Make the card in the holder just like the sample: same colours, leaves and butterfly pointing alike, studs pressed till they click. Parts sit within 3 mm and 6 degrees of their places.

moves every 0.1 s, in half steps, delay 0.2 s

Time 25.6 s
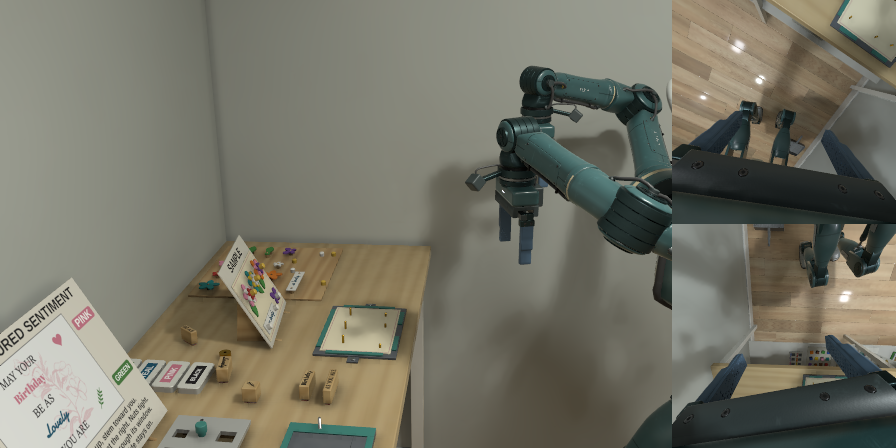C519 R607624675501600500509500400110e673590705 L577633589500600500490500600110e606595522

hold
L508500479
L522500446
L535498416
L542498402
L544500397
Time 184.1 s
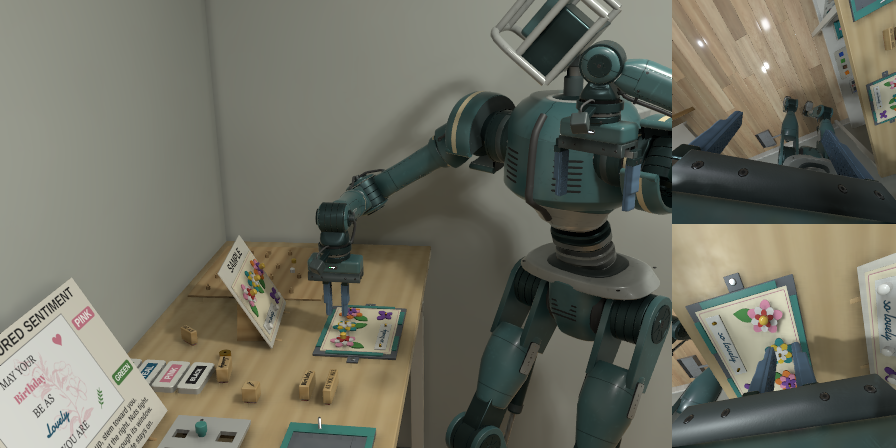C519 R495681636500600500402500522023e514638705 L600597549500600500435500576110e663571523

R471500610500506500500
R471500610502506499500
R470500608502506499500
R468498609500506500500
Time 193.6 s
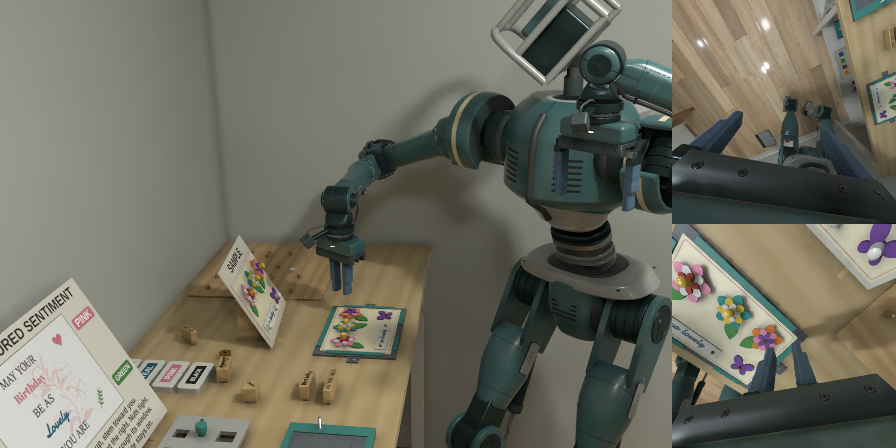C519 R498681664500600499428501570022e523623733 L600597549500600500435500576110e663571523

R495498554500504500500e473318480
R494496552501504502500
R493496559501504502500
R493498581500504500500
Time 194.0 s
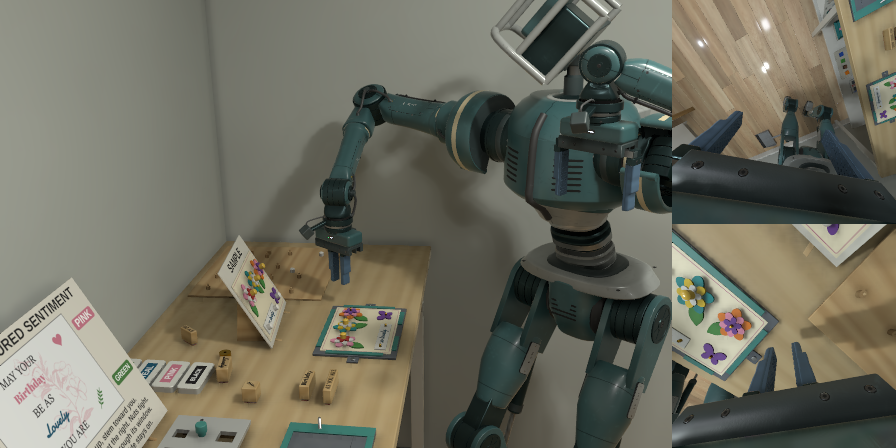C519 R497682677501600500430500571022e520589737 L600597549500600500435500576110e663571523

R492498604500506500500
R490496613501508502500
R493496614501508502500
R493498614500506500500
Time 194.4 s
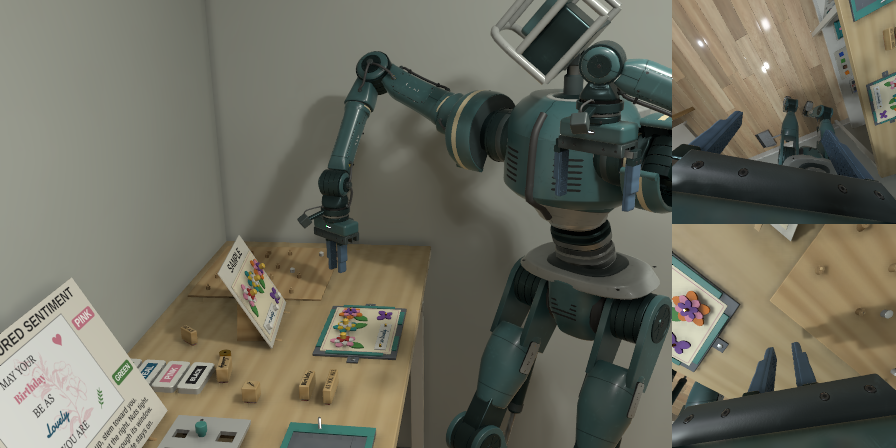C519 R496681695500600500432500574022e523569733 L600597549500600500435500576110e664571523

R493500614500506500500
R496500615502506499500
R497500613502506499500
R497502613502506499500
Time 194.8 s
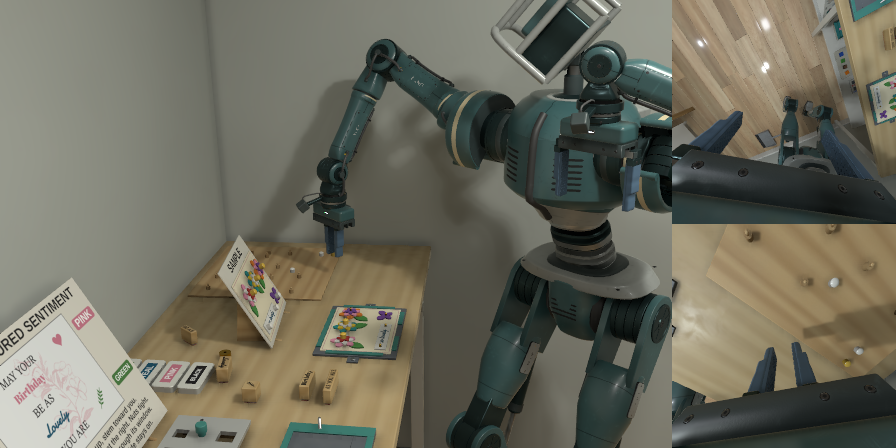C519 R494681719500600499436500577022e530562736 L600597549500600500435500576110e664571523

R496508606500506500500
R496520593500506500500
R497532572502504499500
R500540542502502499500
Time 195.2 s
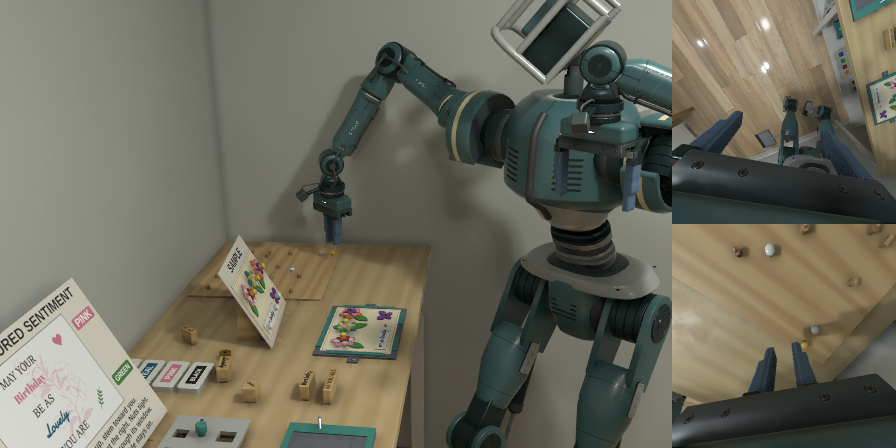C519 R492683742500600499440501580022e536564742 L600597549500600500435500576110e664571523

R499538516503502501500
R499524503
hold
R500500500500500500500
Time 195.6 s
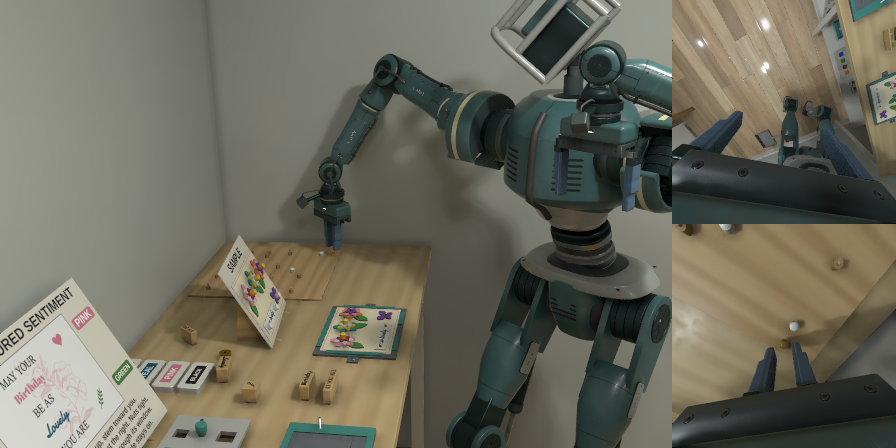C519 R492690749500600500442500581022e534572744 L600597549500600500435500576110e664571523

hold
hold
R500510500
R499520498
R499520498
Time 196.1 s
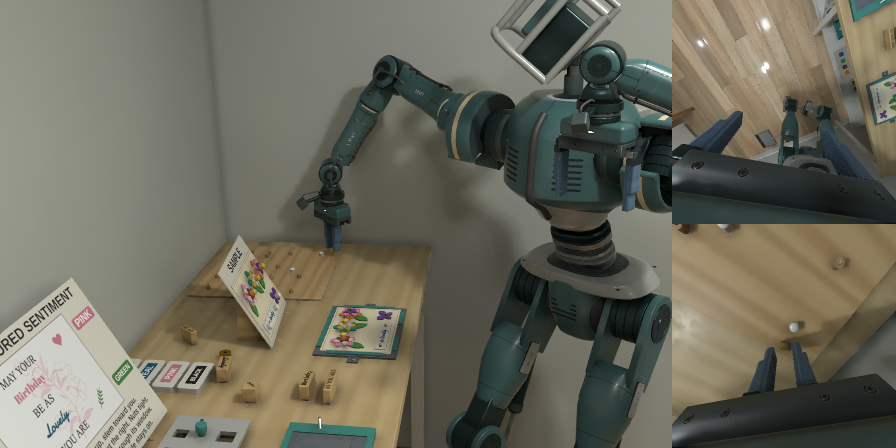C519 R492691749500600500442500581022e534572744 L600597549500600500435500576110e664571523

R500514500
hold
hold
hold
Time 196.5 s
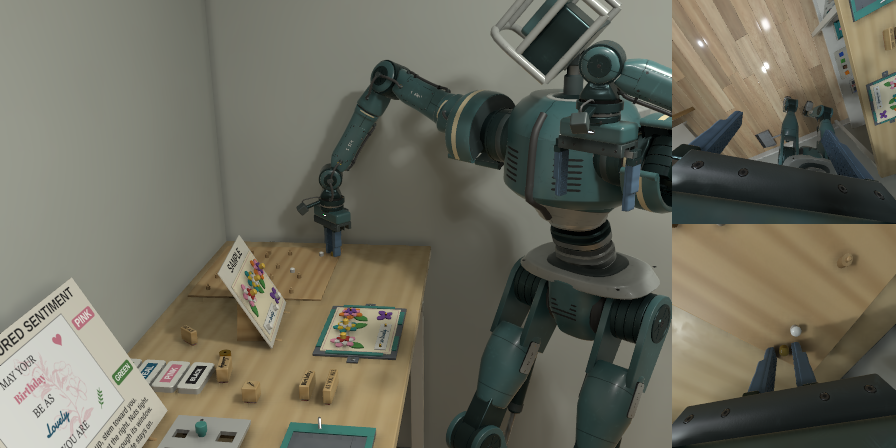C519 R492694749500600500442500581022e533575744 L600597549500600500435500576110e664571523

R500500500500500500477
hold
hold
hold
hold
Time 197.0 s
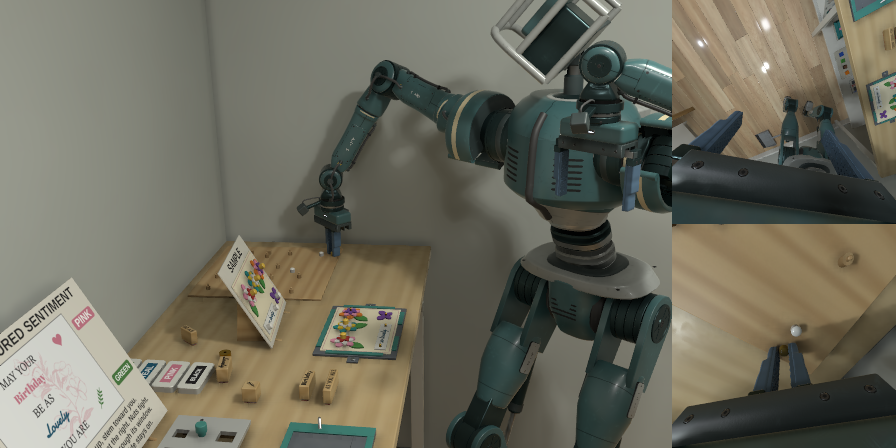C519 R492695749500600500442500581013e532575744 L600597549500600500435500576110e664571523

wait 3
R500484500
R500466496
R502446481500492500500
R506440462500484500500
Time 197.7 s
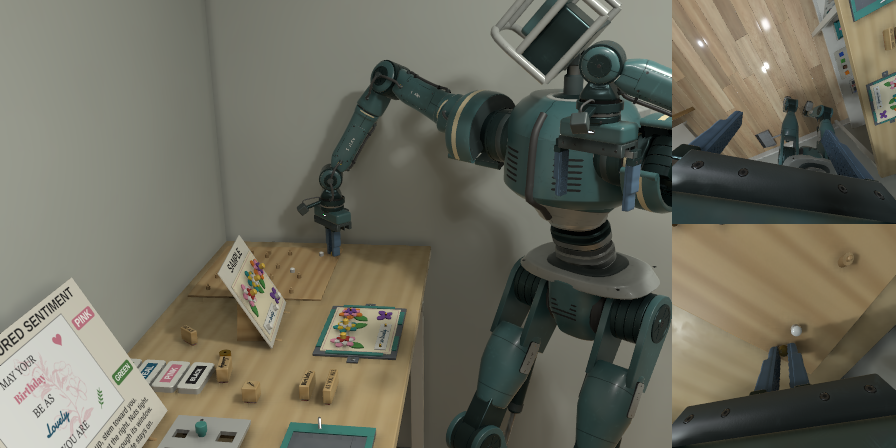C519 R492694749500600500442500581012e533574744 L600597549500600500435500576110e664571523

R505454433500480500500
R508476405499478498500
R509492394499478498500e485484478
R509498394500478500500
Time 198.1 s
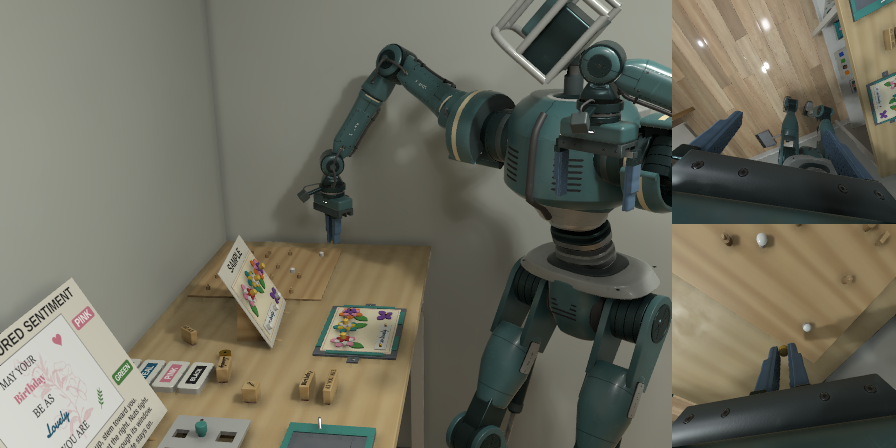C519 R493682741500600500434499575012e536564742 L600597549500600500435500576110e664571523

R511502393500478500500
R511502390499478498500
R511502390497478499500
R511502390497476499500e476528496
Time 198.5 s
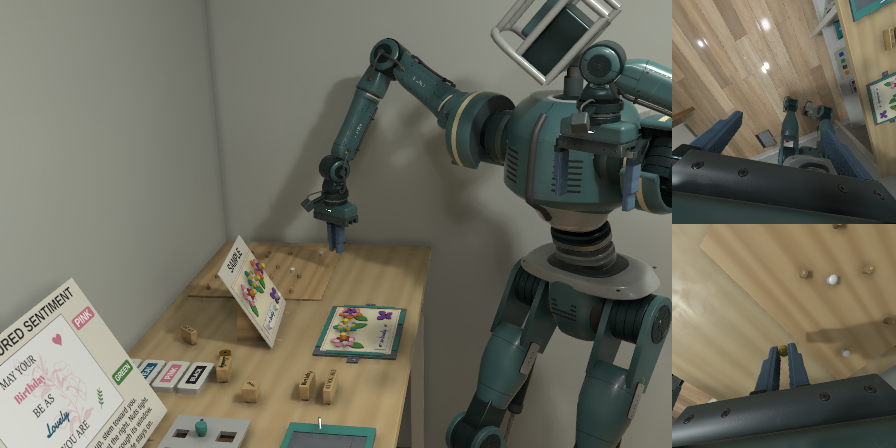C519 R495681721500600501424499565012e531562736 L600597549500600500435500576110e663571523

R513502394500478500500e478544504
R513504394500478500500e475562508
R512504392499478498500e472586511
R514504391499476498500
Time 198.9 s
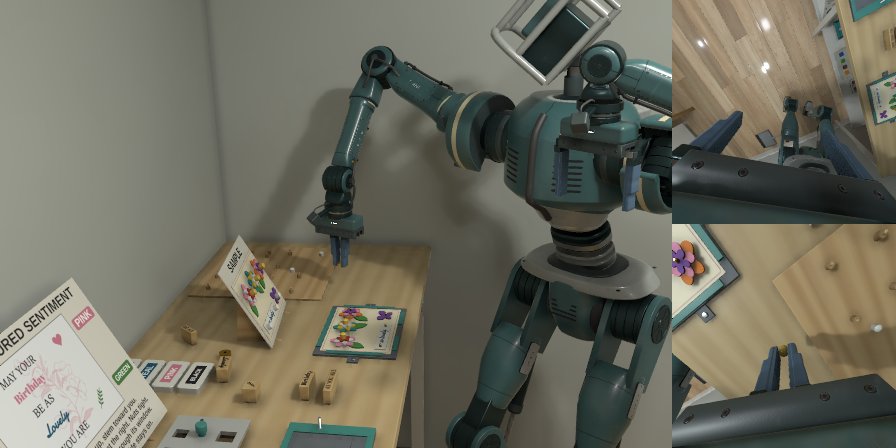C519 R498681695500600500413500550012e526567735 L600597549500600500435500576110e663571523

R512504405499480498500
R509504422500484500500e508676512
R507504428500484500500e508670485
R510506424500480500500e500644458
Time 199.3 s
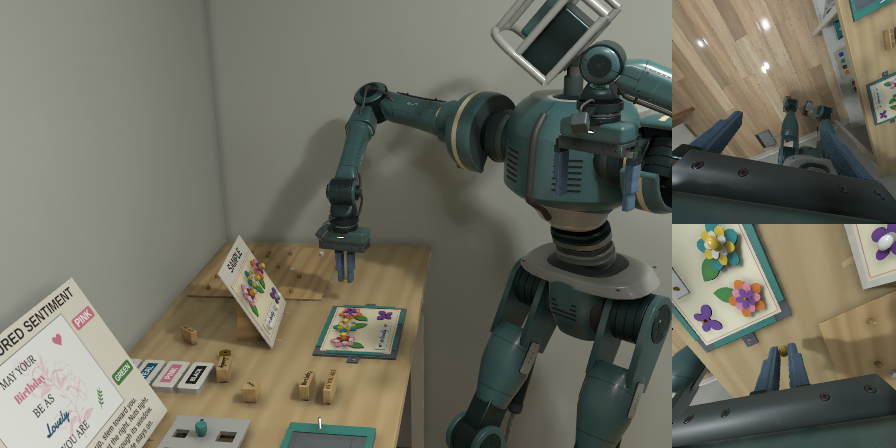C519 R501681674500600500406500535012e521593738 L600597549500600500435500576110e663571523

R510512433502480499500e495608449
R506520453500486500500e495566458
R503524474500492500500
R502516490500496500500
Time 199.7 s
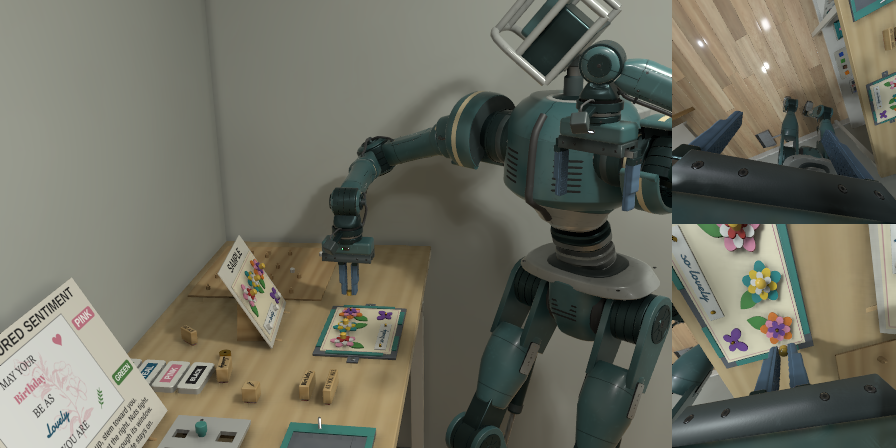C519 R502682659500600500403500523012e522623732 L600597549500600500435500576110e663571523

hold
hold
R500504500
R498512501
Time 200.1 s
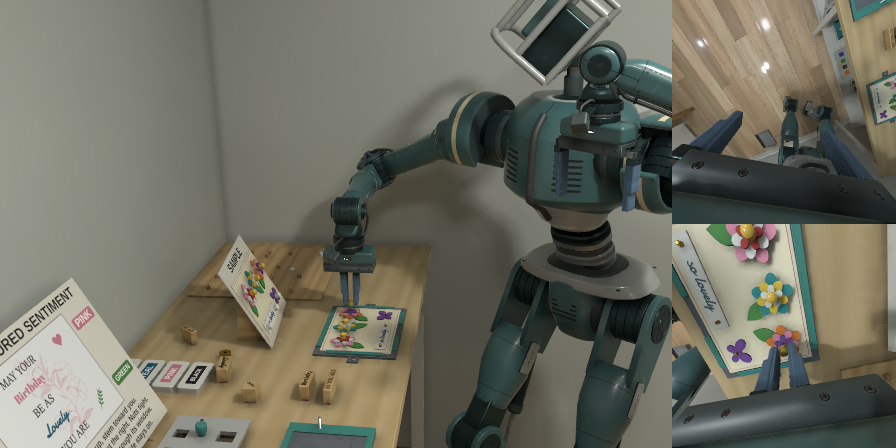C519 R503686655500600500402500519012e522628728 L600597549500600500435500576110e663571523

R498516501
R500514500
R500516500
R500518500
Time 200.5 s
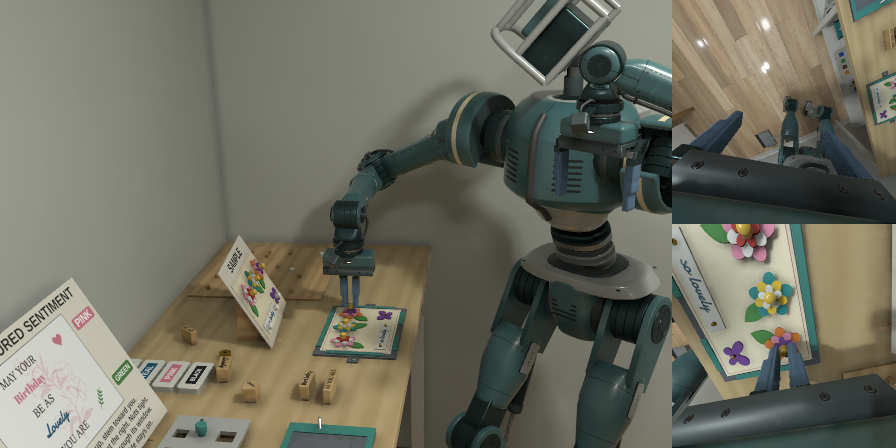C519 R503688656500600500402500519012e522629728 L600597549500600500435500576110e663571523

R500520500
R500528500
hold
hold
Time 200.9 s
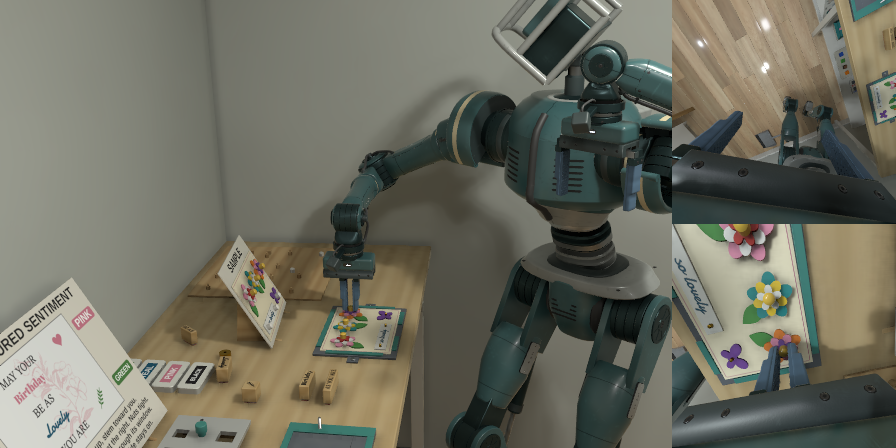C519 R502690655500600500402500519012e522630728 L600597549500600500435500576110e663571523

R501510502
R501504502500500500510
R501502502500500500507
hold
R504502500
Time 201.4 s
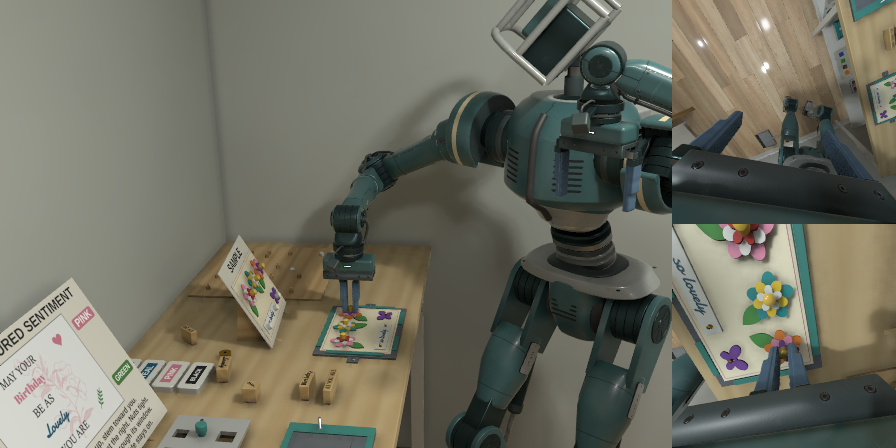C519 R502690655500600500402500519012e522630728 L600597549500600500435500576110e664571523

hold
hold
hold
hold
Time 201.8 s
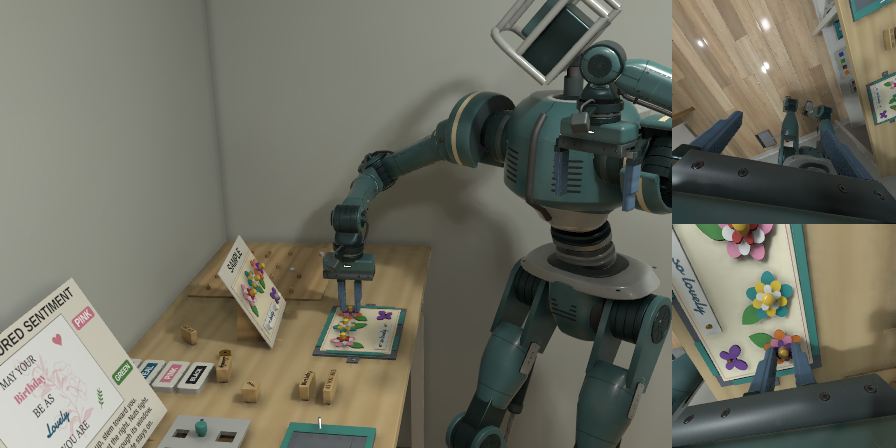C519 R502690655499600500402500519022e522630728 L600597549500600500435500576110e663571523

hold
hold
R500484500
R498468505502498499504
R483458528500490500500
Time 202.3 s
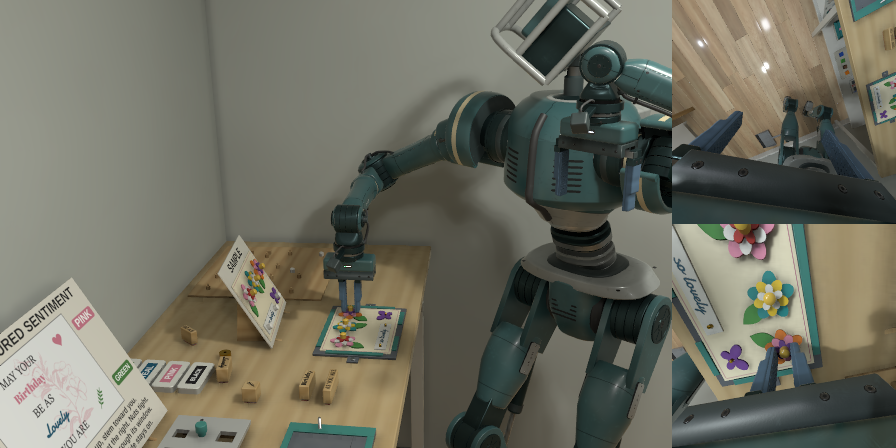C519 R503690655500600500402500519019e522630728 L600597549500600500435500576110e663571523

R469460555499478498500
R456472579499472498500
R448486594500470500500
R446494599500470500500
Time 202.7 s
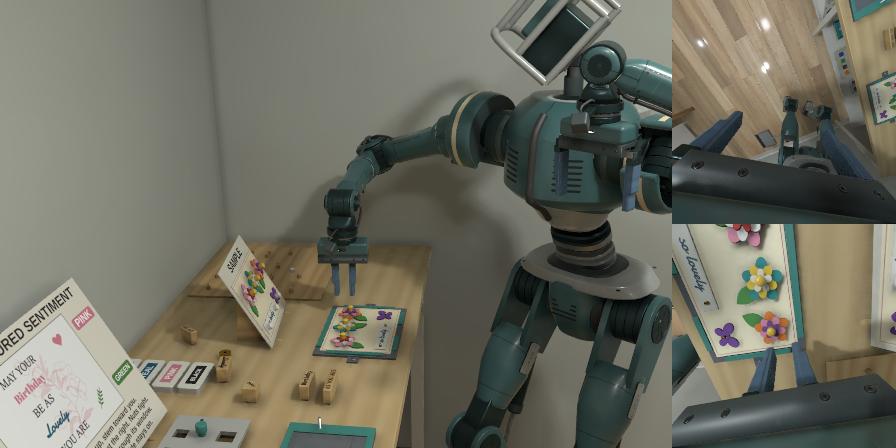C519 R498682663500600500400500508023e522620733 L600597549500600500435500576110e663571523

R445496598500470500500
R441496599501472502500
R441496604501472502500
R445496602500470500500
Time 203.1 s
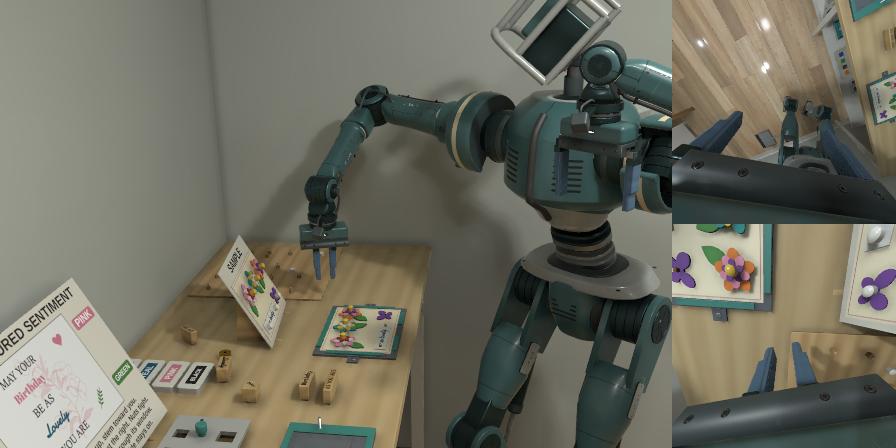C519 R489681681501600500401501488023e522590738 L600597549500600500435500576110e663571523

R447496601500470500500
R448500599500470500500
R448506596501468502500
R456520583502468499500
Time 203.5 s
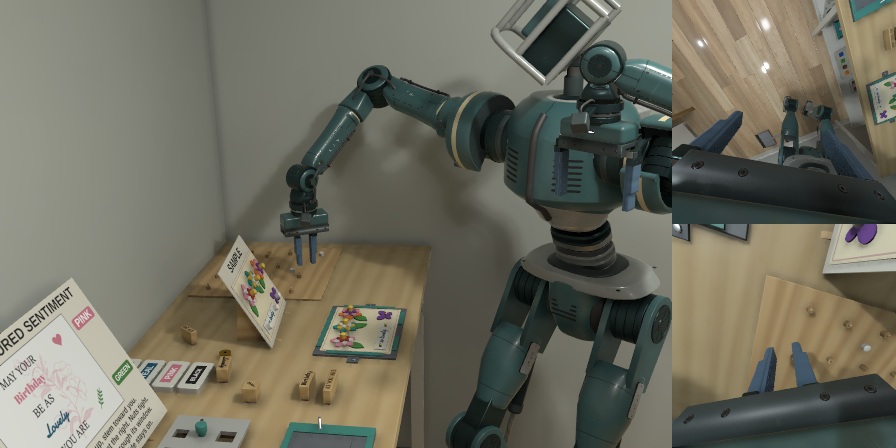C519 R475681705500600500406500465023e523578737 L600597549500600500435500576110e663571523

R467532565502470499500
R482540540502478499500
R492538515501486502500
R499524503
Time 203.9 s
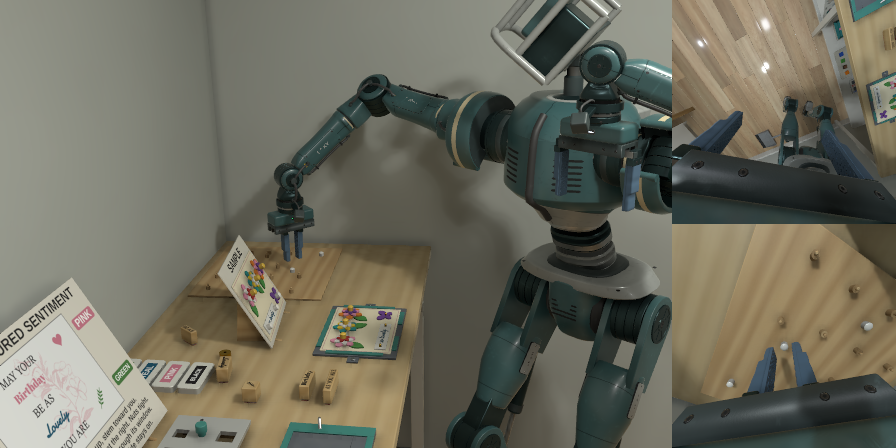C519 R467685720501600500415500447023e524584739 L600597549500600500435500576110e663571523

R500510500
hold
hold
R501510502
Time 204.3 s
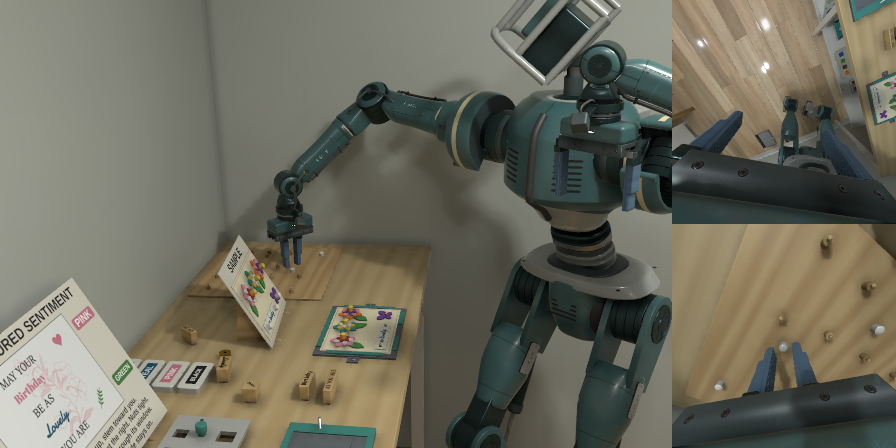C519 R466691722500600500418500442023e523588739 L600597549500600500435500576110e663571523

R502520504
R502520504
R501514502
hold
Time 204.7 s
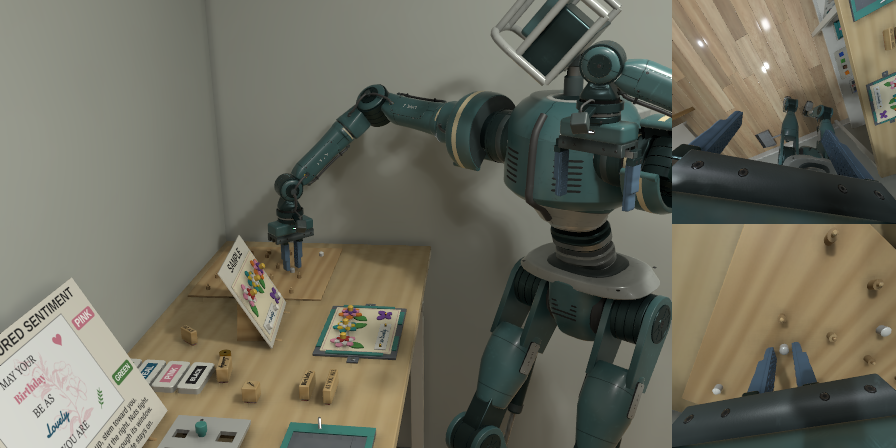C519 R466693723500600500418500442023e523590739 L600597549500600500435500576110e663571523

R499502498
hold
R500500500500498500477
R500500500
